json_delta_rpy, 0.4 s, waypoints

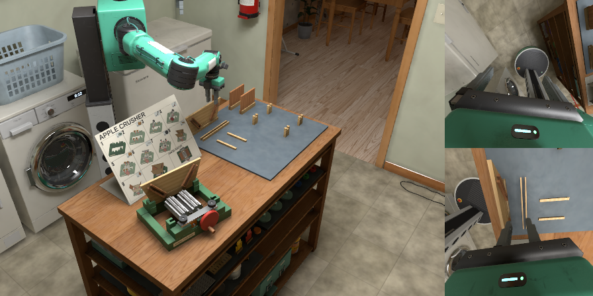R 407 -297 172, 0 0 -100, 71 -70 1, 31. L 353 280 429, -1 0 -100, 0 -100 0, 110. Base. Camera 70 -2018 1138, 18 80 -58, 98 -22 0

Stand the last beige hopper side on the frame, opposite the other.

{"right": {"position": {"x": -35.3, "y": 32.7, "z": -48.4}, "rotation": {"roll": 0.2, "pitch": 0.1, "yaw": -5.9}}, "left": {"position": {"x": -0.7, "y": -0.2, "z": 0.2}}}
